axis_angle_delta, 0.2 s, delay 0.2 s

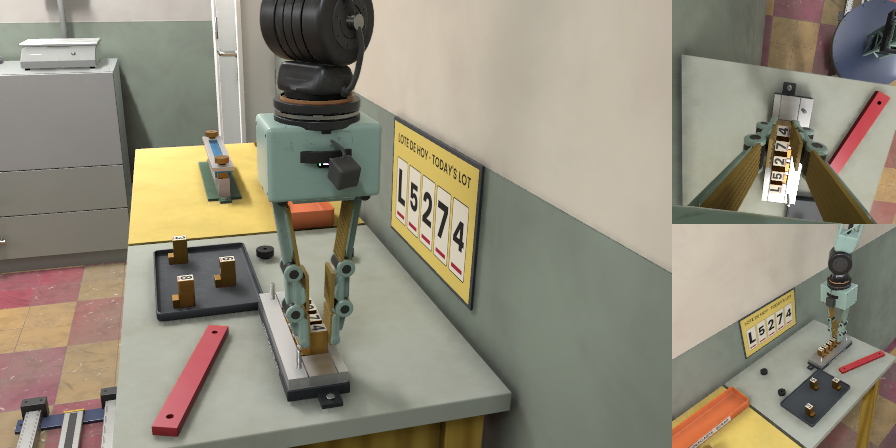R 365 -491 64, 0 1 -100, 1 100 1, 21. Camera -301 -327 443, 90 -25 -35, -27 -96 0

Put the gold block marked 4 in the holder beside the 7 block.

position: 0.0 -0.1 0.0; rotation: -0.78 -0.63 0.04 0.6; gripper: 3.5
